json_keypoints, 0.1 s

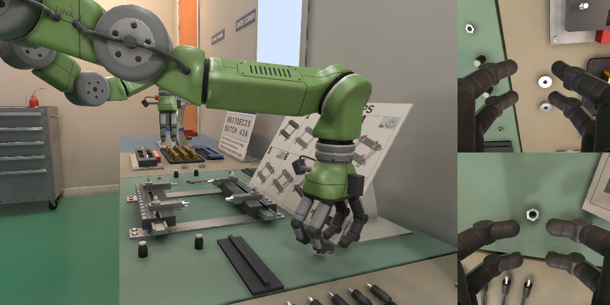R 583 -321 27, 0 0 -100, 98 20 0, 22, tips 18 -19 130, 18 19 131, -18 19 131, -18 -19 131. L 428 412 129, 0 0 -100, 9 100 0, 33, tips 18 25 147, 18 -24 147, -18 -24 146, -18 25 147. Base. Camera 261 -716 273, 33 93 -18, 94 -34 1
{"right": {"points": [583.0, -321.2, 146.8, 562.3, -325.3, 26.8, 603.7, -316.9, 26.8], "thumb": [18.4, -19.5, 130.2], "index": [18.4, 18.8, 130.7], "middle": [-18.4, 19.0, 130.6], "ring": [-18.4, -19.1, 130.8]}, "left": {"points": [428.3, 413.0, 248.6, 430.7, 438.9, 128.4, 425.9, 385.8, 128.7], "thumb": [18.4, 24.9, 146.6], "index": [18.4, -24.4, 146.6], "middle": [-18.4, -24.4, 146.4], "ring": [-18.4, 24.6, 146.6]}, "base": [0.0, 0.0, 0.000]}

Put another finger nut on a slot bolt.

{"right": {"points": [583.0, -320.1, 130.1, 562.4, -324.2, 10.1, 603.6, -315.8, 10.1], "index": [18.4, 19.1, 130.8], "middle": [-18.4, 18.8, 130.9], "ring": [-18.4, -19.2, 130.8]}, "left": {"points": [428.3, 412.9, 248.6, 430.6, 439.3, 128.5, 425.8, 385.5, 128.8], "thumb": [18.4, 25.1, 146.6], "index": [18.4, -25.0, 146.9], "middle": [-18.4, -24.2, 147.1], "ring": [-18.4, 24.0, 146.6]}, "base": [0.2, 0.0, 0.000]}
